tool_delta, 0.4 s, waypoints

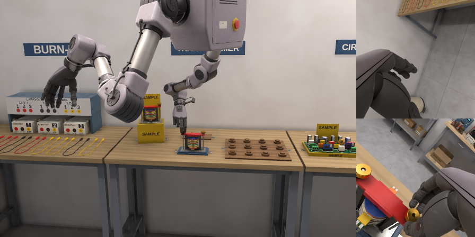R 19 567 1869, 0 100 0, 3 0 -100, 22, tips 15 28 125, 22 66 125, 5 65 125, -11 40 66, -27 37 60. L -418 272 1245, -4 95 -32, 79 -16 -59, 96, tips 15 12 123, 26 -105 124, 5 -106 125, -16 -106 122, -40 -102 103. Base. Camera 686, 0 26 97, 100 2 0

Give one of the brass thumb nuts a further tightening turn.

R500500500500500500492t500505499i500494500m500494500r500500499l500500499 L500500500 B500500500
